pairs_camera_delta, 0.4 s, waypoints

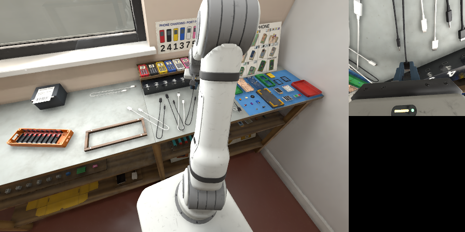R 112 -170 822, 5 41 91, -99 -13 11, 15. Base. Camera 572, 0 -64 -77

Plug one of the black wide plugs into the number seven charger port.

position x=+41 y=-19 z=-1 rotation rx=+0.0 ry=-10.6 rz=-12.6 grip=-15 | base forward=+0 left=+0 turn_left=+0.0
